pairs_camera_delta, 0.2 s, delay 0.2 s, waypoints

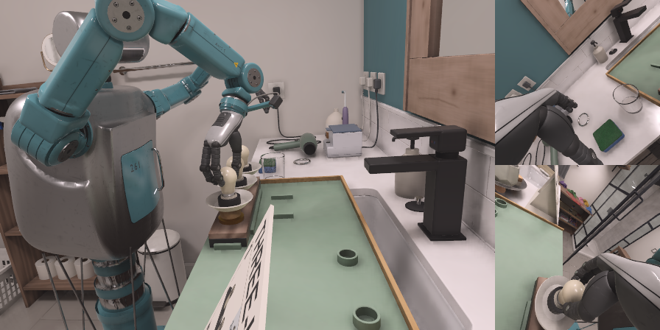R -45 24 706, 9 95 28, -64 28 -71, 37, tips 14 20 124, 24 72 125, 6 72 125. L 10 -193 1170, 10 96 28, -99 6 14, 96, tips 15 12 123, 21 -106 124, 4 -106 125. Base. Camera 368, -9 -96 -28

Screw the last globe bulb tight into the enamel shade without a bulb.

R: position x=+1 y=-1 z=+0 rotation rx=-0.6 ry=-5.7 rz=-1.6 grip=-14 thumb thumb_x=+0 thumb_y=-1 thumb_z=+0 index index_x=+0 index_y=+1 index_z=+0 middle middle_x=-1 middle_y=+0 middle_z=+0 | L: position x=+0 y=-1 z=+0 | base forward=+0 left=+0 turn_left=+0.0
